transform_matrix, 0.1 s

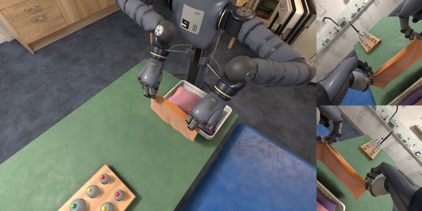R 575 151 181, 2 0 -100, 98 20 2, 2, tips 17 41 123, 23 59 125, 7 57 125, -10 43 56, -22 42 51. L 574 349 181, 2 -1 -100, -99 14 -2, 5, tips 16 -40 123, 24 -61 125, 6 -59 124, -10 -43 56, -22 -42 51. Base. Camera 855 424 679, -41 -37 -83, -66 75 0
right matrix: -0.198 0.980 0.018 0.575 0.980 0.198 -0.001 0.151 -0.004 0.017 -1.000 0.181; gripper: 0.002; thumb: 0.017 0.041 0.123; index: 0.023 0.059 0.125; middle: 0.007 0.057 0.125; ring: -0.010 0.043 0.056; little: -0.022 0.042 0.051
left matrix: -0.137 -0.990 0.018 0.574 -0.991 0.137 -0.007 0.349 0.004 -0.018 -1.000 0.181; gripper: 0.005; thumb: 0.016 -0.040 0.123; index: 0.024 -0.061 0.125; middle: 0.006 -0.059 0.124; ring: -0.010 -0.043 0.056; little: -0.022 -0.042 0.051
base: 0.000 0.000 0.000

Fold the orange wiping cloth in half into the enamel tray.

right matrix: -0.199 0.980 0.017 0.563 0.980 0.199 0.000 0.165 -0.004 0.016 -1.000 0.178; gripper: 0.000; thumb: 0.016 0.050 0.120; index: 0.022 0.054 0.124; middle: 0.006 0.051 0.123
left matrix: -0.137 -0.990 0.014 0.562 -0.991 0.137 -0.007 0.363 0.005 -0.015 -1.000 0.179; gripper: 0.000; thumb: 0.016 -0.048 0.119; index: 0.023 -0.057 0.123; middle: 0.006 -0.055 0.122; little: -0.021 -0.041 0.052
